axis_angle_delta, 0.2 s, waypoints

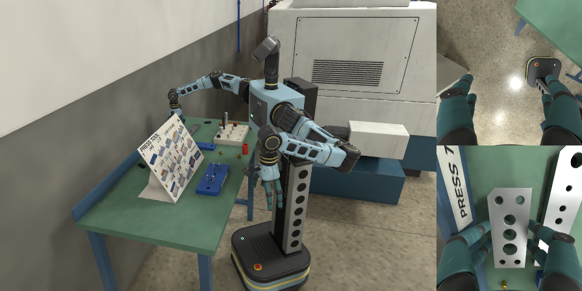R 424 -607 904, 0 0 -100, -83 55 0, 51, tips 19 -33 130, 19 34 131, -19 34 131, -19 -33 131. L 300 479 1082, 0 0 -100, 0 -100 0, 112, tips 19 66 131, 19 -66 131, -19 -66 131, -19 66 131. Base. Camera 709 1247 1738, -26 -84 -47, -95 31 -3

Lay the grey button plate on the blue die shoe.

right position: 0.0 0.5 0.8; rotation: 0.01 0.01 1.00 1.5; gripper: 3.7; thumb: 0.0 2.0 -0.5; index: 0.0 -3.6 -1.2; middle: 0.0 -3.5 -1.2; ring: 0.0 3.3 -1.1
left position: 0.0 0.1 0.0; rotation: -0.92 -0.39 -0.03 0.1
base: 0.0 0.0 0.0
